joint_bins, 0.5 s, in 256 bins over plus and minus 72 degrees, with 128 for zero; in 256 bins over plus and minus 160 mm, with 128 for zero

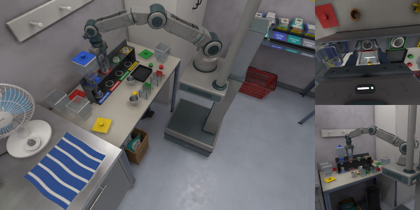R joints -31 55 -4 49 3 75 30, 652 338 209, 0 0 -100, -4 -100 0, 57. Torso joints 550. Base. Camera -49 995 940, 26 -54 -80, -90 -43 0

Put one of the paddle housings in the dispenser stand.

128 129 128 129 128 126 128 119 128 128 128 128
